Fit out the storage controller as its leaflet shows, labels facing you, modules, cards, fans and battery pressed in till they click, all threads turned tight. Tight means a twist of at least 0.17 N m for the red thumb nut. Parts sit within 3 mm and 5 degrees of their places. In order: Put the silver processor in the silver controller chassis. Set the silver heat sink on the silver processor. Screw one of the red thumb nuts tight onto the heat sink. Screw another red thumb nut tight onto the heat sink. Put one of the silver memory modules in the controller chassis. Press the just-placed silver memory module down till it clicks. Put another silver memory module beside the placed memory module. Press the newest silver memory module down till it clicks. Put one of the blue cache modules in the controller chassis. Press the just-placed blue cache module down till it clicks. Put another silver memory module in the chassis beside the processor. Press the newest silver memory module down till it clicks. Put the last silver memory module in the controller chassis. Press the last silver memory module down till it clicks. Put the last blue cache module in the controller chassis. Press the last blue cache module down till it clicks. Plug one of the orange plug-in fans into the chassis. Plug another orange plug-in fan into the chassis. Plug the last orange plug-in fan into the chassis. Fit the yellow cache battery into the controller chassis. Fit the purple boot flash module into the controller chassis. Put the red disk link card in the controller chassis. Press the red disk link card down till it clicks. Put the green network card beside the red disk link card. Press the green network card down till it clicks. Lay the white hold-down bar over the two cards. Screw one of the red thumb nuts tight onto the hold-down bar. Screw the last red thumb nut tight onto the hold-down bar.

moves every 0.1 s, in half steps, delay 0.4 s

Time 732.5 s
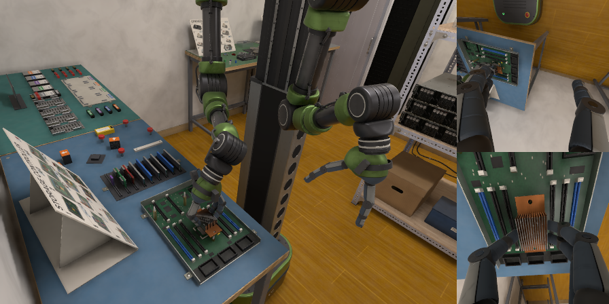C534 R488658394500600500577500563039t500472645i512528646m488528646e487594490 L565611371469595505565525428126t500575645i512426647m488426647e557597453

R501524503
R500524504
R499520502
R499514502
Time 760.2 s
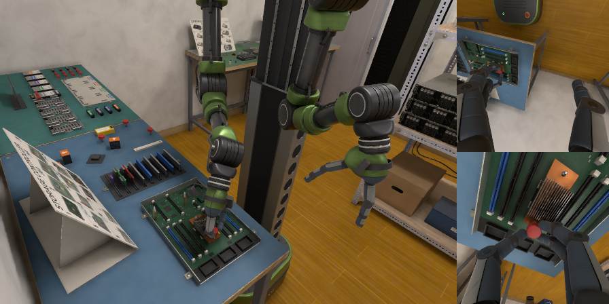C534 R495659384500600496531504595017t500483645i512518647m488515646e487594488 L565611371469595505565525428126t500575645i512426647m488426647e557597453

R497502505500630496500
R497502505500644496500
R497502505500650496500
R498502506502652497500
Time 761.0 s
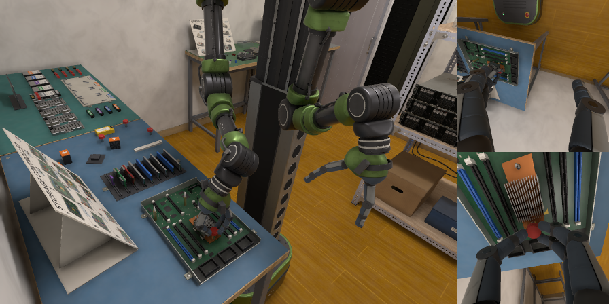C534 R495660384502600496591500541015t500483645i512517647m488514646e491589477 L565611371469595505565525428126t500575645i512426647m488426647e557597453

R501500506503652495500
R503500507504652493500
R504500505503652492500
R504500505503652492500
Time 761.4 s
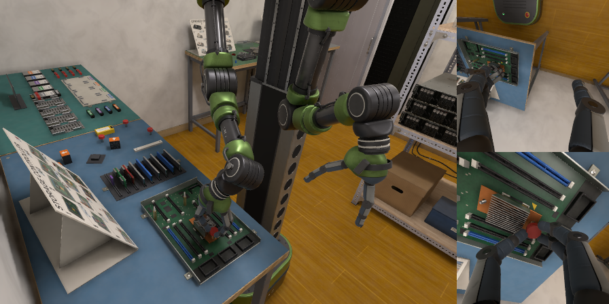C534 R494660385501600495591497460015t500483645i512516647m488514646e493579462 L565611371469595505565525428126t500575645i512426647m488426647e557597453

R505500503501652491500
R503500502501652491500
R504500500501652491500
R504500500501652491500
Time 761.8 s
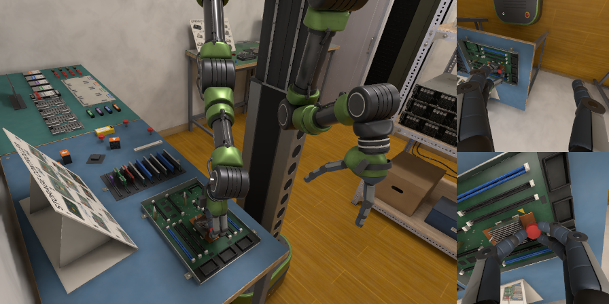C534 R494660385500600495531495405015t500483644i512516647m488513646e490569450 L565611371469595505565525428126t500575645i512426647m488426647e557597453

R504500498501652491500
R504500498499652490500
R504500498498652492500
R502500497498652492500
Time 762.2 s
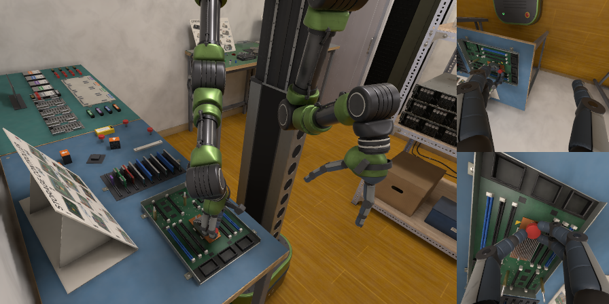C534 R495660385499600496451496413015t500483644i512516647m488513646e484573453 L565611371469595505565525428126t500575645i512426647m488426647e557597453

R501500498498652492500
R499500497498652492500
R499500497497650493500
R499500497495638492500
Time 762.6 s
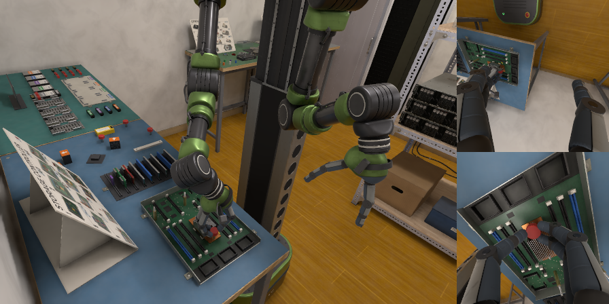C534 R495660385499600497402498478015t500483645i512516647m488513646e481584467 L565611371469595505565525428126t500575645i512426647m488426647e557597453

R499498497494596494500
hold
hold
R498500499497508501500
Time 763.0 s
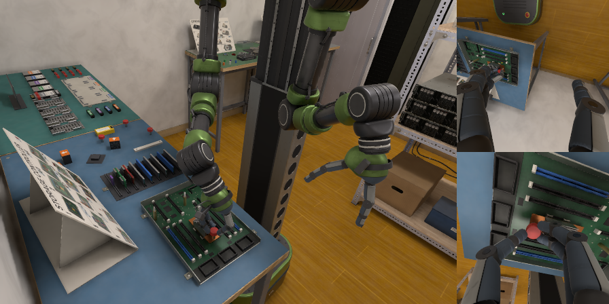C534 R495660385499600499419500558015t500483645i512516647m488513646e482591481 L565611371469595505565525428126t500575645i512426647m488426647e557597453

hold
hold
hold
Ri500487495m500491496
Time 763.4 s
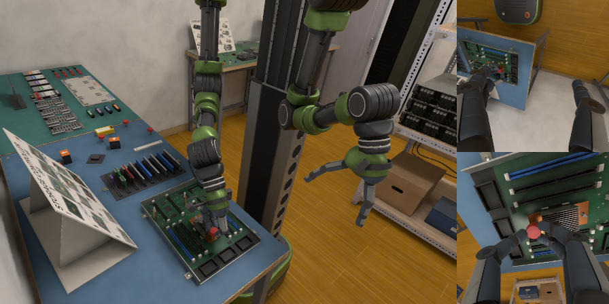C534 R495660385501600497449503586015t500483645i512516647m488514646e483594487 L565611371469595505565525428126t500575645i512426647m488426647e557598453

R498498499t500507498i500494498m500496499
R498496499500492500500t500499500i500500501m500500501
R497496501499456502500t500498500i500501500m500501500
R499494502500414504500t500497500i500502500m500502500
R499494502500378504500t500497500i500503499m500504499
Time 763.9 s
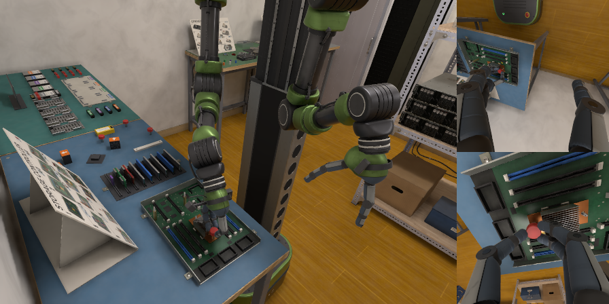C534 R495660385501600496450504587015t500483645i512516647m488514646e483594488 L565611371469595505565525428126t500575645i512426647m488426647e557597453

R502492501498358503500t500498500
R502492501499352502500t500498500
R503492502499350502500m500501500
R503492502499350502500t500501500i500502500m500503500
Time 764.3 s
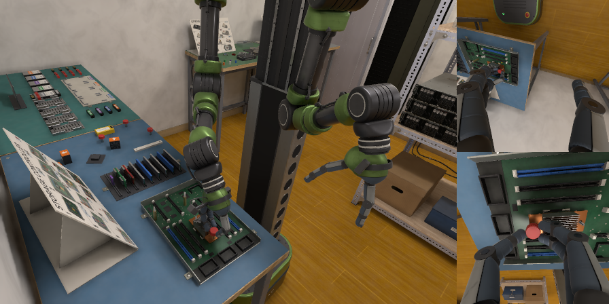C534 R495660385499600497429502570020t500480645i512518647m488516647e482593486 L565611371469595505565525428126t500575645i512426647m488426647e557597453

R502494504501350503500t500500501
R502494504500350504500i500501500
R501496506501350506500m500501501
R501496506501350506500
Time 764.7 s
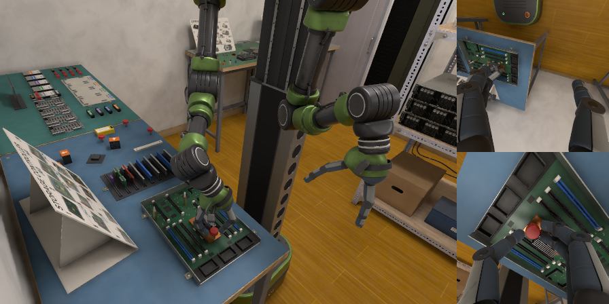C534 R495659385499600496400499496025t500478645i512520647m488519646e481587473 L565611371469595505565525428126t500575645i512426647m488426647e557597453

R501496506501350506500
R501496506501350506500
R500496504503350507500
R500496504503348507500
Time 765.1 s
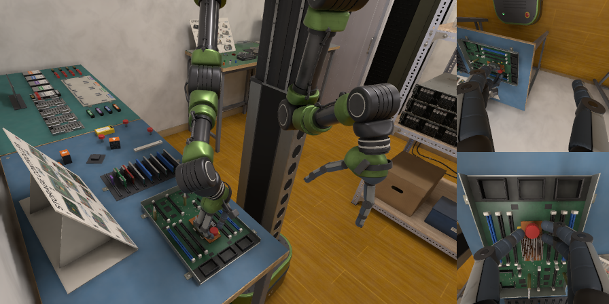C534 R495659385500600495436496423027t500478646i512522647m488521646e482578458 L565611371469595505565525428126t500575645i512426647m488426647e557597453

R500496504502348508500
R498496503500350507500
R497498505500350507500
R497498505500350507500
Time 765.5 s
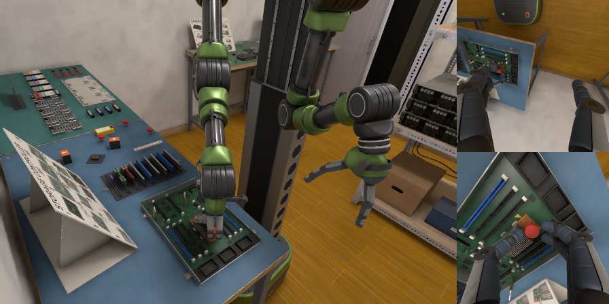C534 R495659385501600495514495401027t500478646i512522647m488521647e488570450 L565611371469595505565525428126t500575645i512426647m488426647e557597453

R497498505499350509500
R498498503499350509500
R498500503499350509500
R501502503497350508500
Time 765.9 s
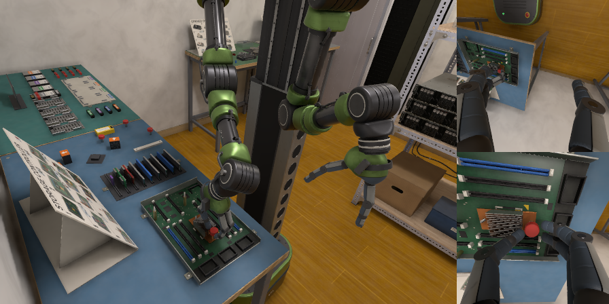C534 R495659384502600496583496444027t500478646i512522647m488521647e493576457 L565611371469595506565525428126t500575645i512426647m488426647e557597453

R501504503497350508500t500504500i500496500m500496500
R501504503496352507500t500506500i500494500m500494500
R499502502496356507500t500506500
R497500501494392506500t500501500i500494500m500494500
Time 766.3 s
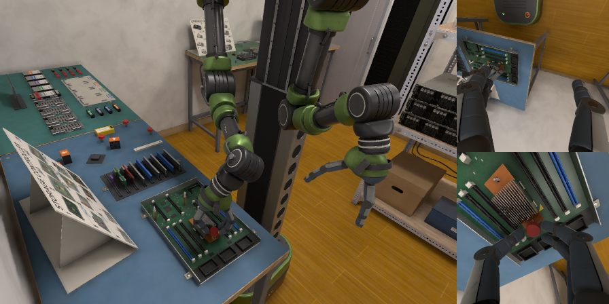C534 R495659384502600497597499524027t500478646i512522647m488521647e492586472 L565611371469595505565525428126t500575645i512426647m488426647e557597453

R498500499495436504500i500494500m500494500
Rt500506498i500497499m500496499
Rt500516493i500489495m500489495
Rt500525488i500481491m500482491
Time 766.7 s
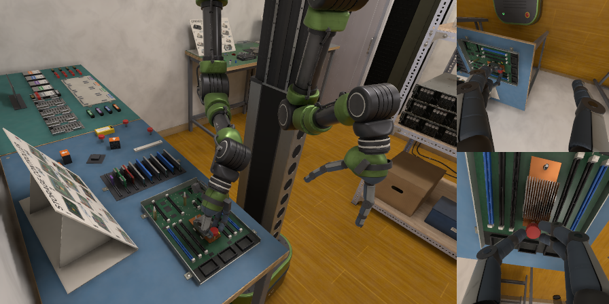C534 R495660385501600498549502587019t500481646i512517647m488516647e488592485 L565611371469595505565525428126t500575645i512426647m488426647e557597453

Rt500527486i500478490m500479490
Rt500525487
Rt500523488i500477490
R498500503501518498500t500523489
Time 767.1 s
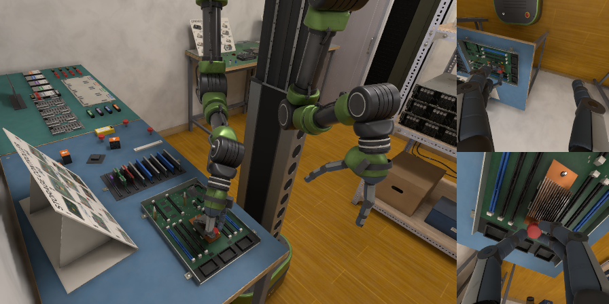C534 R495660384500600496531504595016t500484645i512517647m488515647e487594488 L565611371469595505565525428126t500575645i512426647m488426647e557597453

R498502503502558497500
R497502505502600494500
R498502506502630494500
R498502506500644496500
R498502506500650496500
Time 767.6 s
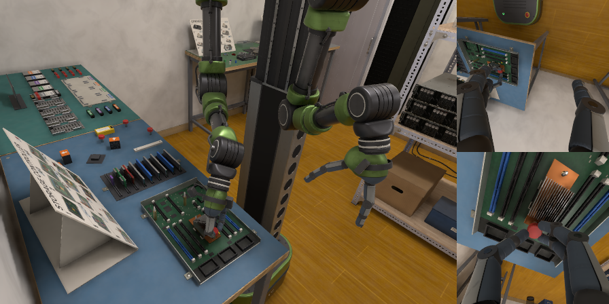C534 R495660384500600496533504594014t500485644i512517647m488515647e487594488 L565611371469595505565525428126t500575645i512426647m488426647e557597453

R500500507499652497500
R501500506502652497500
R501500506502652497500
R502500504503652495500
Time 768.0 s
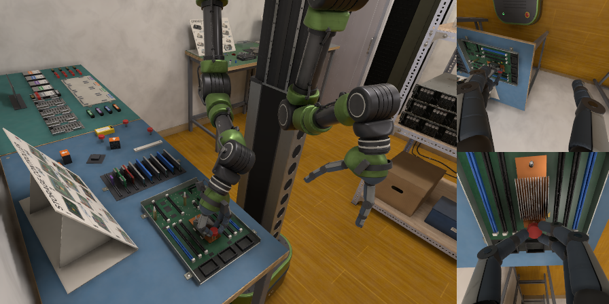C534 R494660384502600497581500559014t500485644i512517647m488515647e490590480 L565611371469595505565525428126t500575645i512426647m488426647e557597453

R504500505503652495500
R504500505503652495500
R504500505502652494500
R503500502503652492500
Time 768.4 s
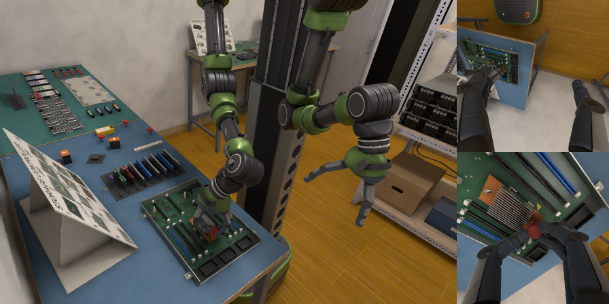C534 R494660385501600495598498479014t500485644i512517647m488515647e493582465 L565611371469595505565525428126t500575645i512426647m488426647e557597453

R503500502503652492500
R504500500501652491500
R504500500500652493500
R503500499500652493500
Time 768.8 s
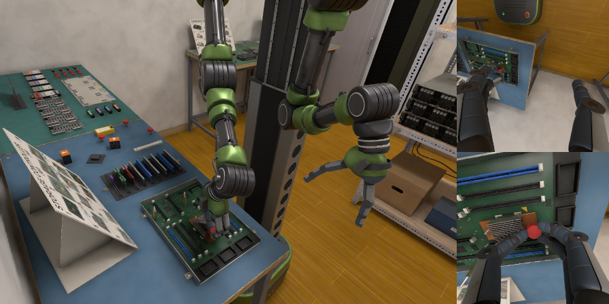C534 R494660385500600495550496414014t500484644i512516646m488514647e492571452 L565611371469595505565525428126t500575645i512426647m488426647e557597453

R504500498501652491500
R502500497499652490500
R502500497498652492500
R501500498498652492500
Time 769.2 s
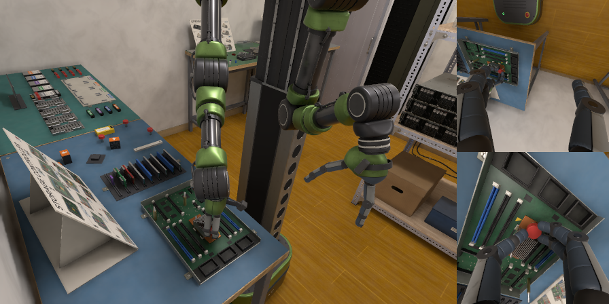C534 R495660385499600496470496405014t500484644i512516646m488514646e486571451 L565611371469595505565525428126t500575645i512426647m488426647e557597453

R499500497498654492500
R499500497498654492500
R498500499498654492500
R498500499497650493500t500523490i500480490m500478490
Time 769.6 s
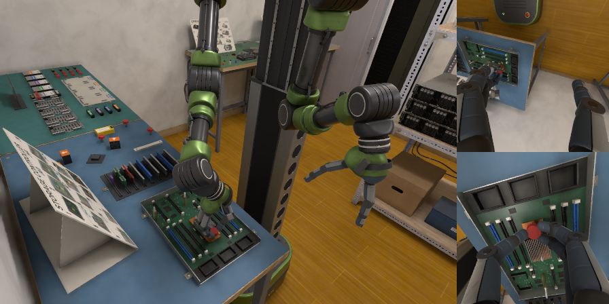C534 R495660385499600497409498458014t500484644i512516646m488514646e481581463 L565611371469595505565525428126t500575645i512426647m488426647e557597453

R498500499495638492500
R500500500494598494500
hold
R500500500
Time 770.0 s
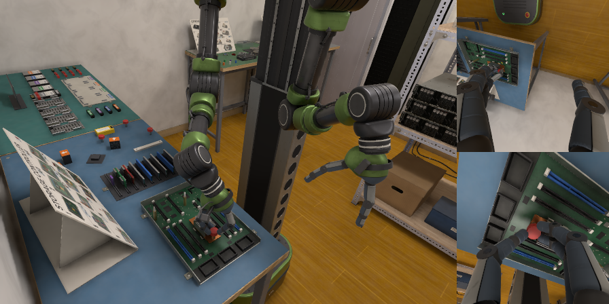C534 R495660385499600498408500539014t500484644i512515646m488515646e481590478 L565611371469595505565525428126t500575645i512426647m488426647e557597453

hold
hold
Rt500522491i500481491m500479490
R499498502t500511496i500491496m500489496
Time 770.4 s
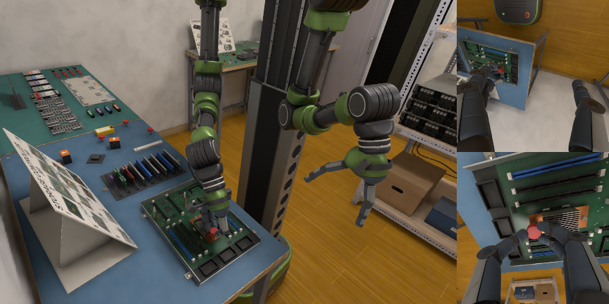C534 R495660385501600496446503584014t500484644i512515646m488515646e483593487 L565611371469595505565525428126t500575645i512426647m488426647e557597453

R499498502502504501500t500499500i500500501m500499500
R499496502t500498500i500502500m500501500
R501490503t500497500i500503500m500502500
R500468504500498500500t500497500i500504499m500503499
R491444511500490500500t500499500i500502500m500501500
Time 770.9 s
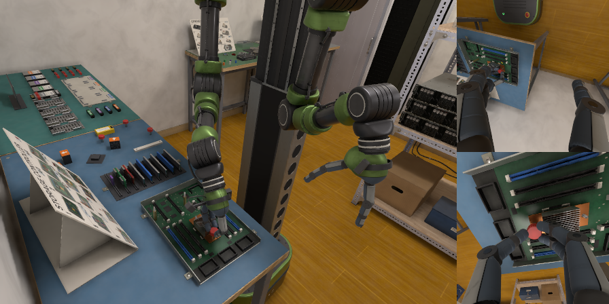C534 R495660384501600496449504586014t500484645i512515646m488516647e483594488 L565611371469595505565525428126t500575645i512426647m488426647e557597453

R463438533499478502500t500493500i500508500m500508499
R431448561501466503500m500507500
R404468581501458503500t500494501
R391484590502454501500t500497501
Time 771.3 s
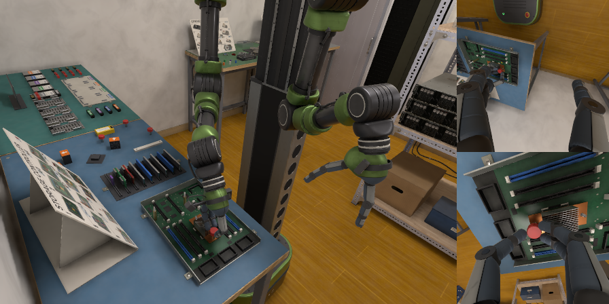C534 R495658384501600496450503586020t500481645i512518646m488519647e483594488 L565611371469595505565525428126t500575645i512426647m488426647e557598453

R384492590502452501500
R382496589500452500500t500499500
R379498587498452503500
R378498584494452506500
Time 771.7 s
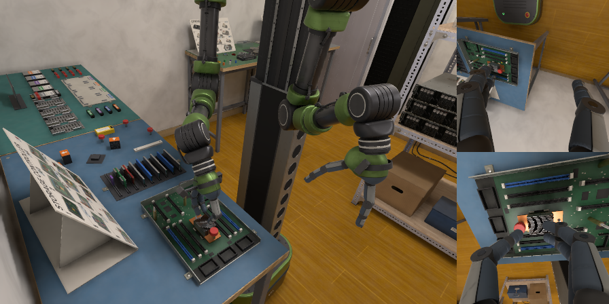C534 R486650391500600496437503577033t500475645i512525646m488525647e480595494 L565611371469595505565525428126t500575645i512426647m488426647e557597453

R380500582490452508500
R382500579486452510500
R383500580483454515500
R386500584484456518500
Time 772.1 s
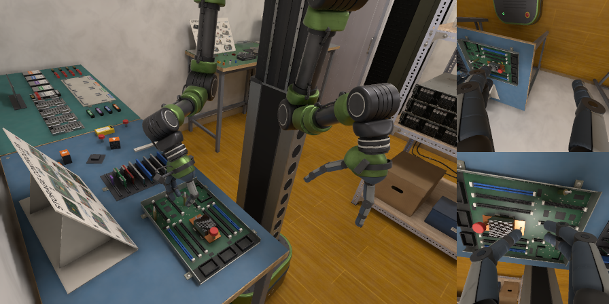C534 R467649405500600496419503558036t500473646i512526646m488526647e477597500 L565611371469595505565525428126t500575645i512426647m488426647e557597453

R391498590486456522500
R395498595488458526500
R402500599491458530500
R408500605492460531500
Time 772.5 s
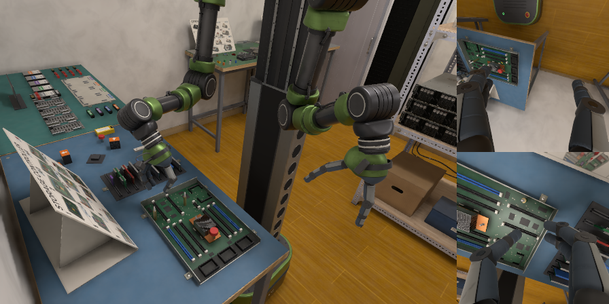C534 R447649417497599488406501534036t500473645i512526646m488526647e475597505 L565611371469595505565525428126t500575645i512426647m488426647e557597453

R414500607495462535500
R422500609498464537500
R430500612503464540500
R438500617508466540500
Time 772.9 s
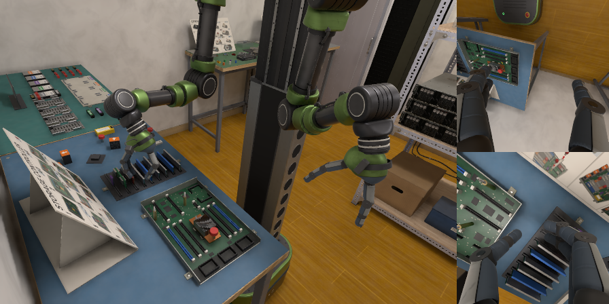C534 R429649432489597478401491511036t500473645i512526646m488526647e475598510 L565611371469595505565525428126t500575645i512426647m488426647e557597453

R445500621514466537500
R452500626520468536500
R460498631527468531500
R468498633532468527500
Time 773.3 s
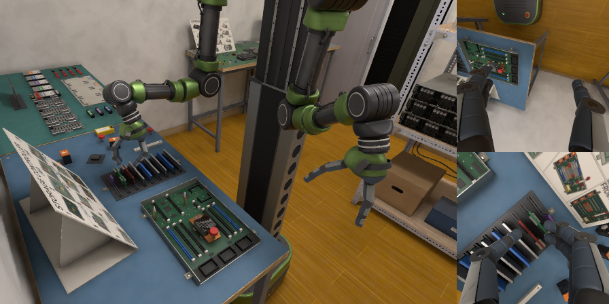C534 R415649448476593471404473491036t500473645i512526646m488526647e480599516 L565611371469595505565525428126t500575645i512426647m488426647e557597453

R476498636537468521500
R485498637540468516500
R493498635541468509500
R501498633541468502500
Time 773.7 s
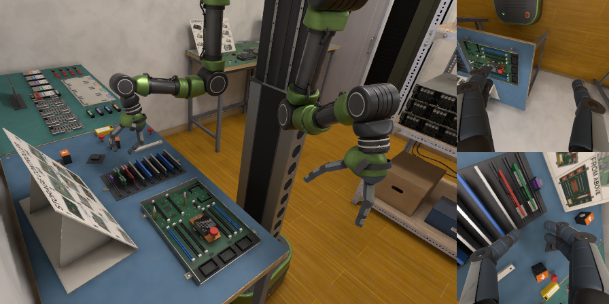C534 R407649468464589473415456471036t500473645i512526646m488526647e487598520 L565611371469595505565525428126t500575645i512426647m488426647e557597453

R511498630541468495500
R517498627540468490500
R523498621535466482500
R529498615531466477500
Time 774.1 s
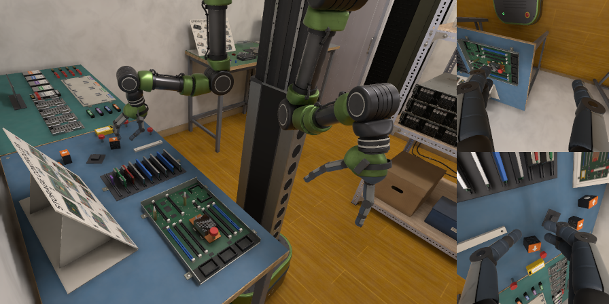C534 R403649490459590483426457448036t500473645i512526646m488526647e493598522 L565611371469595505565525428126t500575645i512426647m488426647e557597453

R534498607525468471500
R538502597520470465500
R540512587513470461500
R539524574506470461500
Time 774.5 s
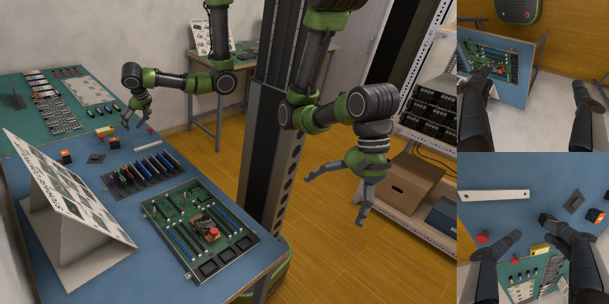C534 R405649510466594495436473428036t500473645i512526646m488526647e497597521 L565611371469595505565525428126t500575645i512426647m488426647e557597453

R531542552502476466500
R521554534500482474500
R511546516
hold
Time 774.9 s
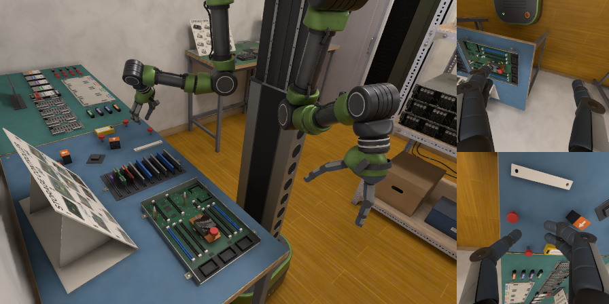C534 R411649526483599501447492415036t500473645i512526646m488526647e497597519 L565611371469595505565525428126t500575645i512426647m488426647e557597453

hold
hold
R502500501
hold
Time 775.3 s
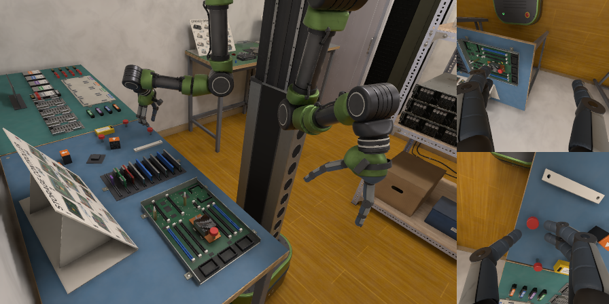C534 R416656533500600500457500410036t500473645i512526646m488526647e495598518 L565611371469595505565525428126t500575645i512426647m488426647e557597453

R501504503500498500500
R499512502
R499524502499498502500
R500534500
R502536501t500505500i500495500m500495500
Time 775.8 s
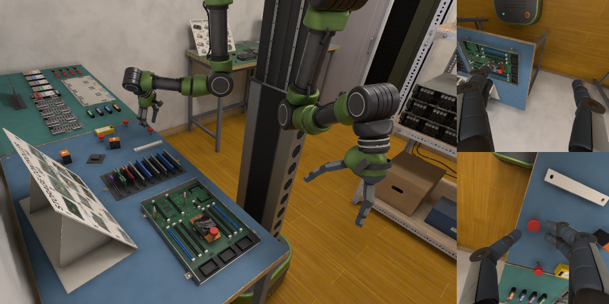C534 R416658533500600501457501410036t500473645i512526646m488526647e494598518 L565611371469595505565525428126t500575645i512426647m488426647e557597453

R502526501
R502514501t500505500m500495500
R502508501t500505500i500495500m500495500
Rt500505500i500495500m500495500
